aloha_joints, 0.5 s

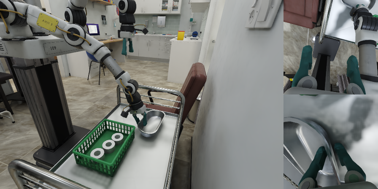R joints -19 102 -18 37 20 25 104, 607 -85 693, 32 -3 -95, -94 9 -32, 16. L joints -21 33 -3 96 2 51 17, 480 37 1018, 0 0 -100, 0 -100 0, 72. Torso joints 724. Camera 782 -628 1129, -28 85 -44, 94 33 3
[-0.366, 0.573, -0.050, 1.677, 0.033, 0.892, 0.303, 1.00, -0.329, 1.788, -0.321, 0.642, 0.347, 0.431, 1.813, 0.22, 0.724]

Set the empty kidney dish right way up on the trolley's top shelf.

[-0.366, 0.572, -0.050, 1.678, 0.033, 0.892, 0.303, 1.00, -0.373, 1.385, -0.256, 1.167, 0.354, 0.307, 1.703, 0.22, 0.724]
